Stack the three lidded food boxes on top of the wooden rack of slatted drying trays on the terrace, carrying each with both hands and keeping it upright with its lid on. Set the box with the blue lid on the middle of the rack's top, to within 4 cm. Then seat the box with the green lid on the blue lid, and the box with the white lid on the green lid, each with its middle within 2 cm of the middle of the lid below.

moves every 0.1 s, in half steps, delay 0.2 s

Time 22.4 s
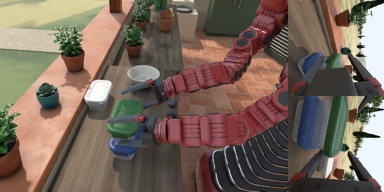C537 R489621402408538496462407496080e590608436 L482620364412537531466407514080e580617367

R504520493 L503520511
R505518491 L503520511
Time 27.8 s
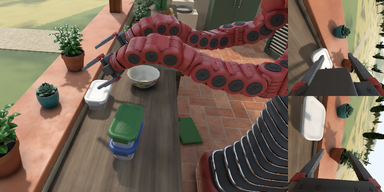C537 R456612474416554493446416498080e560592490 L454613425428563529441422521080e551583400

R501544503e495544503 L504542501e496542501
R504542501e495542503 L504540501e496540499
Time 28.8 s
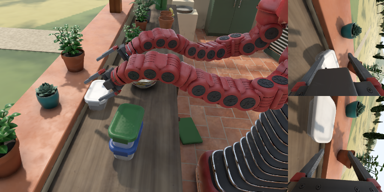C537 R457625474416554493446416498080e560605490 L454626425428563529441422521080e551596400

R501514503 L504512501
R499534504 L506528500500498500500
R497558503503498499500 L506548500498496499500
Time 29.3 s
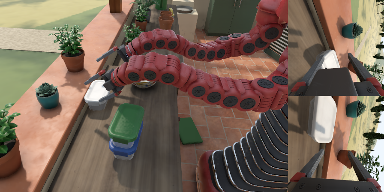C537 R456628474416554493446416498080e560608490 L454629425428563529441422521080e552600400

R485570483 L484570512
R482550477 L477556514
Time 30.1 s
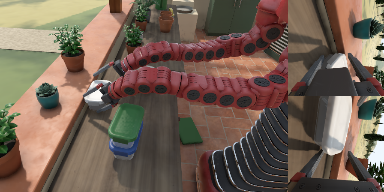C537 R451644469417555493446416496080e556608487 L448645428427563526441422521080e548602405

L503498516
hold
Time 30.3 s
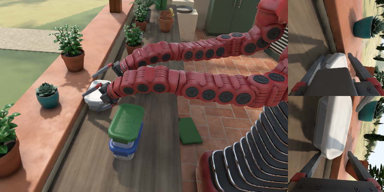C537 R450644467416555493446416496080e556607486 L447646429427563526440422521080e548601406

hold
R504488487 L506488514
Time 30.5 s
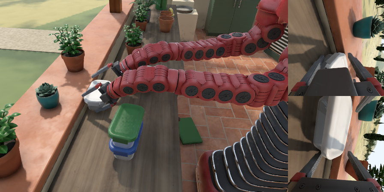C537 R450644467416555494446416495080e556607485 L447646429427563525441422521080e548601406

R505478485 L508478513
R508460482 L510460509
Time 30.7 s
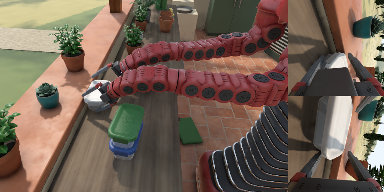C537 R450644467416555494446416495080e556607485 L447646430427563525441423522080e548600406

R511444478 L513444506
R515426473e502456492 L513426500
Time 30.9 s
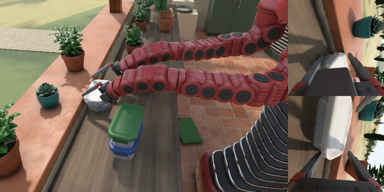C537 R450643467417555494445416495080e556605485 L447644429427563525440423522080e548599406

R517410468496500501500e500446487 L514410494
R521398460e505436478 L519400487
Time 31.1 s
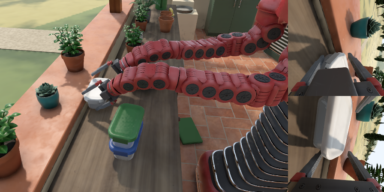C537 R451639466417555494445416495080e556604484 L448640429427564525440423522080e548597405

R526396450 L526396479504504499500
R531398441496502501500 L531396468
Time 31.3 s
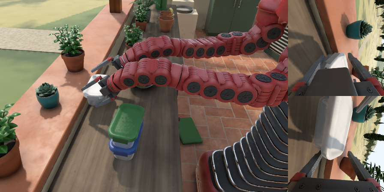C537 R451632465417555495445416495080e557599483 L449633427427563525440423522080e549594403

R536400432 L534400458504506499500
R544410420497504501500 L540412448504506499500
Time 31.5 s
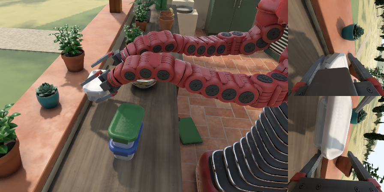C537 R453624462417555495445417495080e557595481 L450625424427563525441423522080e550591400

R551420411 L545426439504508499500
R559442401496504499500 L550442428
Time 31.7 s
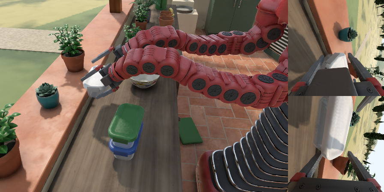C537 R456616457416555496445416496080e559591476 L453617420427563525441423523080e551588397

R560458395496504499500 L552458422504508501500
R564474390496506499500 L554474416504508499500
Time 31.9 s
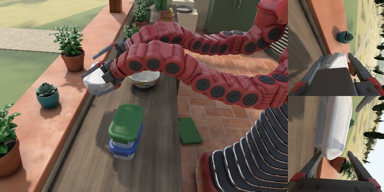C537 R460610451416554497446416496080e561588471 L456611413427563527441423523080e552588392

R565484388496506501500e537486422 L554486414504510499500
R567490389e539490422 L554492414504510499500
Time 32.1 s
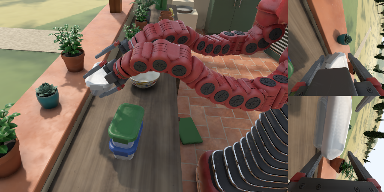C537 R464607443417555499445417497080e564587464 L460608406427563527442422524080e555589386

R567494389496504501500 L557496413504510499500
R569494390496504501500 L557498413
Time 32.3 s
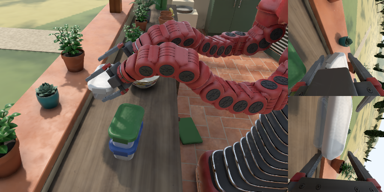C537 R469606435416555500445416498080e567586458 L464607397428563529442422525080e557590380

R567494389496504501500 L558496411504508499500
R565496395496504501500e543486411 L556496417
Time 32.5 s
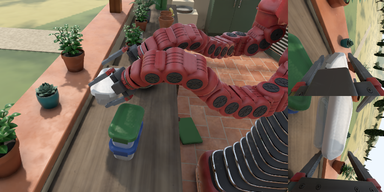C537 R474606427417555502445417499080e570585452 L468607390429563531443422526080e560591373

R561496402496504501500e545490411 L552494422503508499500
R555496413e542494421 L544494434
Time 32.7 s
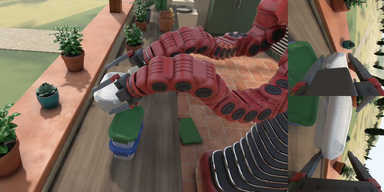C537 R478606419417555503445416500080e574584445 L473608381429563532443422527080e563591367

R546498427496502501500 L538496447
R535496442 L530494464504504499500
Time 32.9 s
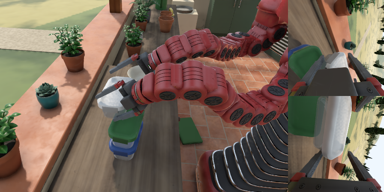C537 R483606411417555504445417501080e577584438 L477608374430563533443423528080e566591362

R527496456e522486465 L524494476
R520496471
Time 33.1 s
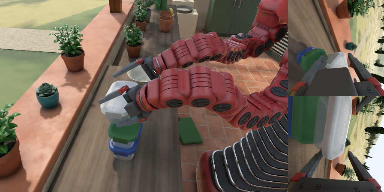C537 R486606406417555505445416501080e580582434 L479608369430563533443423529080e568590358

L510498503
hold
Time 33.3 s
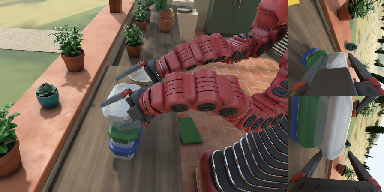C537 R488607403417555505445417502080e581582432 L481607366430563534444423529080e569590356

hold
R506498494 L504504514
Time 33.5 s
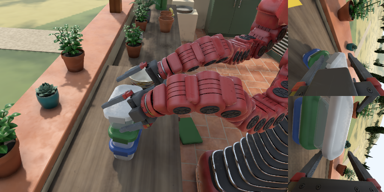C537 R488607402417555505445417502080e581582431 L481607365430563534444423529080e569590356

R508504494 L505512512
R508512494 L507518513
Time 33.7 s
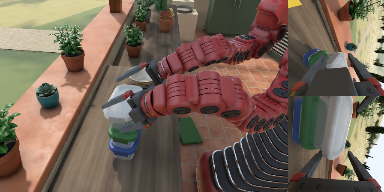C537 R488607402417555505445417502080e581582431 L481607365430563534444423529080e569590356

R506518494 L507522513
R506522494 L504522514
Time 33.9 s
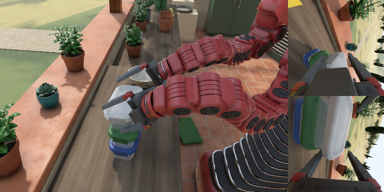C537 R489607402417555505445417502080e582584431 L482609365430563534444423529080e569591356

R506522494497500501500 L504520514
R506516494 L502514513
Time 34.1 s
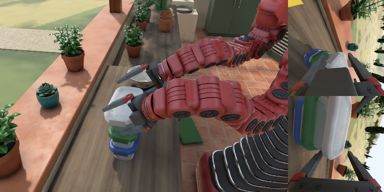C537 R489609402417555505445417502080e582586431 L482611365430563534443423528080e569594356

R506510494 L504510514
hold
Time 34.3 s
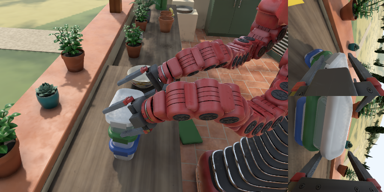C537 R489611402417555505445416502080e582587431 L482612365430563534444423529080e569595356

hold
hold
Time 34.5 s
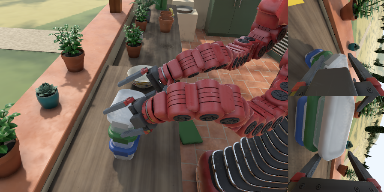C537 R489612402416555505445416502080e582588431 L482613365430563534444422529079e569595356

hold
hold
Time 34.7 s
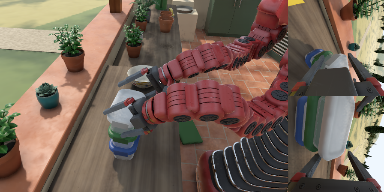C537 R489612402416555505445416502080e582588431 L482613365430563534444422529080e569596356

R504500499 L500502506
R508500507 L501500498
R514496517 L502496486
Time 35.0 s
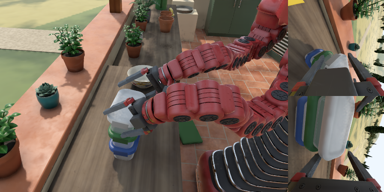C537 R489612402416555505445416502079e582588431 L482613365430563534444423529080e569596356

R521490528 L508488473
R532482537 L517478459
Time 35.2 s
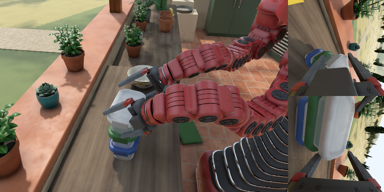C537 R490612403416555504445416502080e582591431 L482613365431563535443423528080e569595356

R544470539 L523468453
R554458547 L533456450
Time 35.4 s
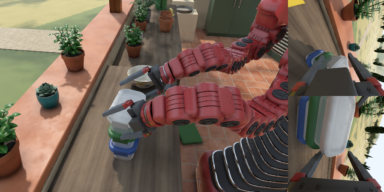C537 R491611405416555504445416502080e583594433 L482612362431563535443422528080e570593354

R560448548 L538446453
R560446550 L540442460
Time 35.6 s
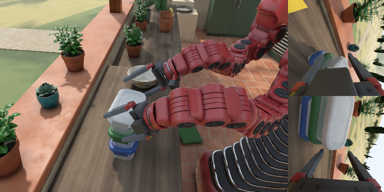C537 R495608408416554503446416503080e586597433 L484610357431563535443422528080e572589350

R555450545 L538444466
R545458535 L531456474
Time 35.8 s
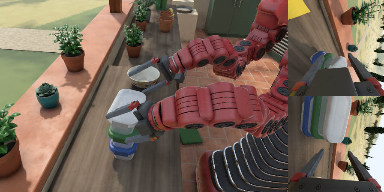C537 R500604412416554503446416503080e589598433 L487605353431563535444422528080e574585348

R534464525 L524466483
R522478515 L515476492
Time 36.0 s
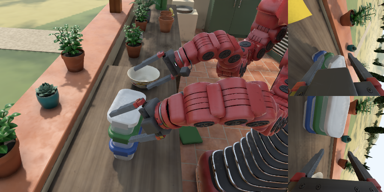C537 R504601415416554503446416503080e592597433 L490601351431563535443422528080e576582346

hold
hold
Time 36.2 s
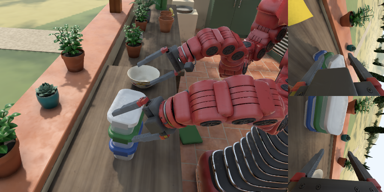C537 R506599417416555504445416503080e593597433 L492599349431563535443422528080e577580345

R503496503
hold
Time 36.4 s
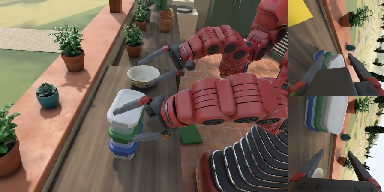C537 R507598417416555504445416503080e593596433 L492599349431563535443422528080e577580345

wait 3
R503496505
L503494503
hold
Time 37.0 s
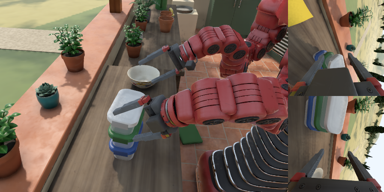C537 R507598417416555504445416503080e593596432 L492599349431563535443422528080e577580345

hold
hold
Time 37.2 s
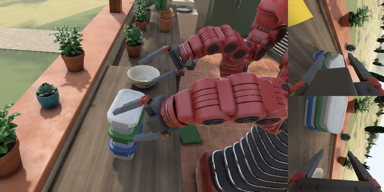C537 R507598417416555504445416503080e593596433 L492598349431563535443422528080e577580345

L501498503
hold
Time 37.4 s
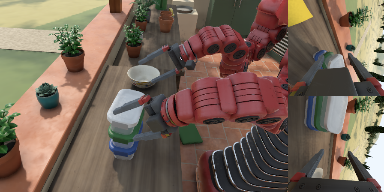C537 R507598418416555504445416503080e593596433 L492598349431563535443422528080e577580345

hold
hold
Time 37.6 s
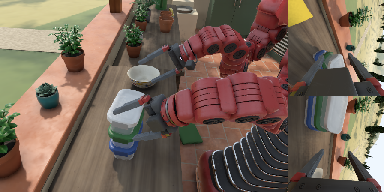C537 R507598417416555504445416503080e593596433 L492598349431563535443422528080e577580345

hold
hold
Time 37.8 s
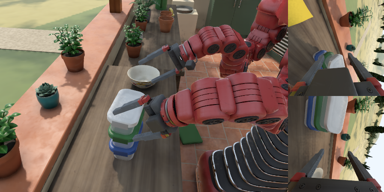C537 R507598418416555504445416503080e593596433 L492598349431563535443422528080e577580345

hold
hold
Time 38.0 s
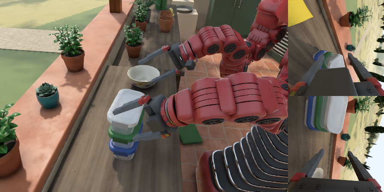C537 R507598418416555504445416503080e593596433 L492598349431563535443422528080e577580345

done
